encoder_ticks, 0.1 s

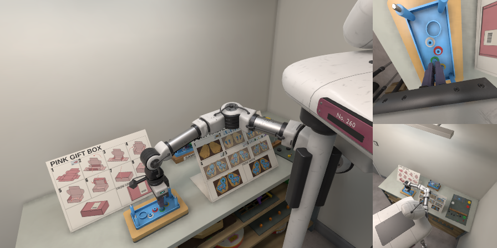R joints -42 96 -103 81 -81 79 3, 333 585 64, 0 0 -100, 88 47 0, 5. Torso joints 661. Base. Camera -270 436 730, 89 2 -46, -3 -100 -9
1572,3145,878,2965,1122,2943,2079,5,661,0,0,2048

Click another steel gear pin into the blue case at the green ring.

1572,3146,878,2966,1124,2945,2079,0,661,0,0,2048
